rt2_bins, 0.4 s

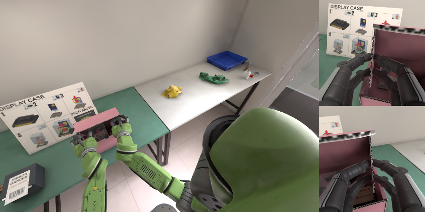R 600 -142 158, 93 -24 -28, -26 -96 -5, 0, tips 18 -7 146, 18 7 146, -18 8 145, -18 -6 146. L 615 60 158, 96 8 -28, 9 -99 4, 0, tips 18 9 146, 18 -5 146, -18 -6 146, -18 7 146. Base. Head -37 45. Camera 96 -49 725, 57 -42 -71, -60 -80 0

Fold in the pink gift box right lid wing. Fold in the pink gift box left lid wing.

0 126 128 122 127 114 128 255 128 128 128 128 128 128 128 128 128 128 128 128 125 128 122 128 112 127 254 128 128 128 128 128 128 128 128 128 128 128 128 128 128 128 128 128
